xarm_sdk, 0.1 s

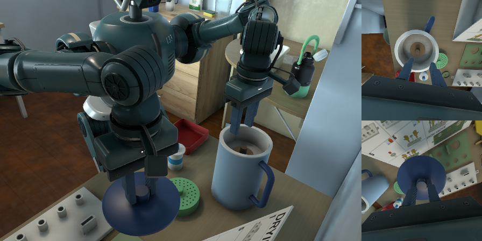R 543 -327 1022, 0 1 -100, -8 -100 -1, 26. L 506 -20 1000, 1 0 -100, 0 -100 0, 42. Base. Camera 813 -493 1387, -61 55 -58, 64 76 5
right.set_servo_cartesian([542.8, -327.2, 1021.7, -179.4, 0.0, -4.7])
right.set_gripper_position(202)
left.set_servo_cartesian([506.3, -20.1, 1000.2, -179.9, -0.6, 0.1])
left.set_gripper_position(328)
base.move(0.0, 0.0, 0.0)

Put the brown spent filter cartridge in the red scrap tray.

right.set_servo_cartesian([542.6, -327.4, 1022.1, -179.4, 0.0, -4.7])
right.set_gripper_position(0)
left.set_servo_cartesian([514.2, -4.5, 998.2, -179.7, -0.6, 0.1])
base.move(-0.2, 0.0, 0.0)
